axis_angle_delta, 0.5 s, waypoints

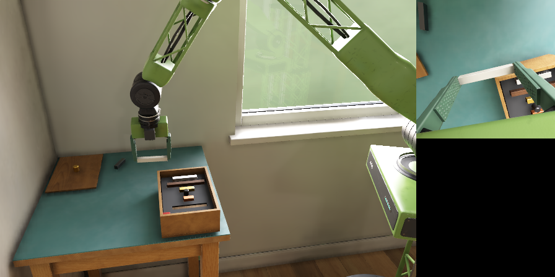R 881 17 121, 5 -12 -99, -94 -33 -1, 99. Base. Camera 494 939 681, 19 -87 -45, -98 -21 0

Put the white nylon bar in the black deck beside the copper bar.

position: -14.2 12.8 0.3; rotation: 0.05 0.45 0.89 1.5; gripper: 8.9
base: 0.0 0.0 0.0
